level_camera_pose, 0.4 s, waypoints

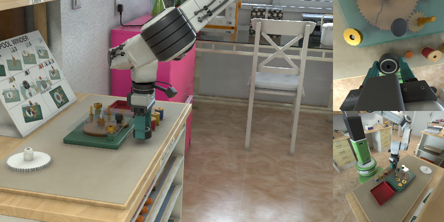R -53 501 1310, 1 100 0, 21 0 98, 55. Base. Camera 554, 1 32 95, 100 -3 0
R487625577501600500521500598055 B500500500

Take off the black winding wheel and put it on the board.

R487629577500600500521500598045
